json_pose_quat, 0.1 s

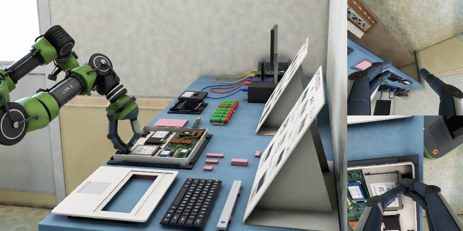R 474 23 32, 1 -1 -100, -86 50 -2, 0, tips 0 -5 144, 12 1 143, -12 1 144. L 412 419 138, 49 28 -83, -40 91 8, 59, tips 0 39 146, 12 -37 147, -12 -37 147. Base. Camera 223 -1399 503, 26 93 -26, 96 -28 -3
{"right": {"position": [0.474, 0.023, 0.032], "rotation": [0.003, -0.498, 0.867, -0.008], "gripper": 0.000, "thumb": [0.000, -0.005, 0.144], "index": [0.012, 0.001, 0.143], "middle": [-0.012, 0.001, 0.144]}, "left": {"position": [0.412, 0.419, 0.138], "rotation": [0.279, -0.184, 0.938, 0.096], "gripper": 0.059, "thumb": [0.000, 0.039, 0.146], "index": [0.012, -0.037, 0.147], "middle": [-0.012, -0.037, 0.147]}, "base": [0.000, 0.000, 0.000]}

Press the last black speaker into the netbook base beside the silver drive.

{"right": {"position": [0.475, 0.022, 0.029], "rotation": [-0.002, -0.498, 0.867, -0.006], "thumb": [0.000, 0.003, 0.140], "index": [0.012, -0.004, 0.143], "middle": [-0.012, -0.004, 0.143]}, "left": {"position": [0.414, 0.419, 0.138], "rotation": [0.278, -0.184, 0.938, 0.096], "gripper": 0.060, "thumb": [0.000, 0.040, 0.145]}}
